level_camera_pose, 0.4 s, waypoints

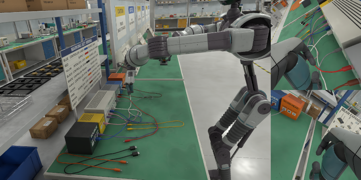R 250 489 1751, 0 100 0, -95 0 30, 10, tips 24 37 133, 26 80 136, 8 54 93. L -73 587 1287, -2 100 6, -4 -6 100, 10, tips 24 -37 133, 26 -80 135, 9 -54 93. Base. Camera 675, -2 40 92, 100 5 0
R562622688500600500405500530010t500500500i500500500m500500500 L482647572498600506496494600010t500500500i500500500m500500500 B500500500

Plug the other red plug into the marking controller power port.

Ri501500500 L486647531501600501481499598010
